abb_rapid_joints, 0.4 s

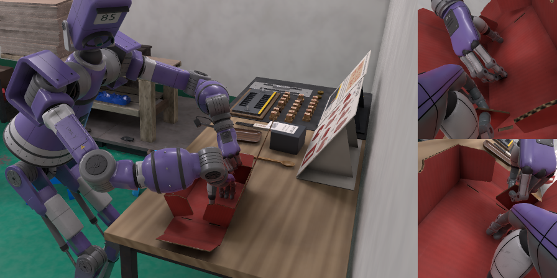R joints 87 26 -48 67 86 -81 -63, 583 -95 15, 1 1 -100, 1 100 1, 91, tips 14 -8 124, 21 98 125, 6 98 124, -12 99 122. L joints 96 36 -72 100 58 -57 -7, 579 48 49, 28 13 -95, -44 90 -1, 0, tips 16 -43 106, 18 -57 108, 6 -45 61, -10 -43 56. Torso joints 376. Base. Camera 940 -1153 764, -31 85 -43, 93 36 4
T_ROB_R: MoveAbsJ [87.5,26.1,-47.8,67.2,85.7,-81.2,-62.6], vmax, fine, tool0;
T_ROB_R: g_MoveTo 91.4;
T_ROB_R: Set_thumb [14.3,-8.0,123.8];
T_ROB_R: Set_index [21.3,98.4,125.3];
T_ROB_R: Set_middle [5.9,98.4,123.8];
T_ROB_R: Set_ring [-12.3,98.5,122.0];
T_ROB_L: MoveAbsJ [96.1,36.4,-71.9,99.8,57.8,-57.3,-7.0], vmax, fine, tool0;
T_ROB_L: g_MoveTo 0.0;
T_ROB_L: Set_thumb [16.3,-43.1,106.3];
T_ROB_L: Set_index [18.4,-57.1,107.9];
T_ROB_L: Set_middle [6.3,-45.0,61.4];
T_ROB_L: Set_ring [-9.9,-43.0,55.8];
Set_torso [375.5];
Set_base [0.0,0.0,0.0];

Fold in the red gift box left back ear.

T_ROB_R: MoveAbsJ [87.2,25.4,-48.4,65.3,85.1,-80.7,-63.4], vmax, fine, tool0;
T_ROB_R: g_MoveTo 76.4;
T_ROB_R: Set_thumb [15.3,-4.1,123.8];
T_ROB_R: Set_index [21.0,98.0,125.6];
T_ROB_R: Set_middle [3.9,97.6,125.2];
T_ROB_R: Set_ring [-12.3,98.7,122.0];
T_ROB_L: MoveAbsJ [94.3,35.9,-74.1,99.9,54.9,-55.4,-5.0], vmax, fine, tool0;
T_ROB_L: g_MoveTo 0.4;
T_ROB_L: Set_thumb [22.9,-60.5,93.0];
T_ROB_L: Set_index [22.0,-42.0,97.7];
T_ROB_L: Set_middle [6.3,-44.4,63.2];
T_ROB_L: Set_ring [-9.9,-43.1,55.9];
Set_torso [374.6];
Set_base [0.0,-0.1,0.0];
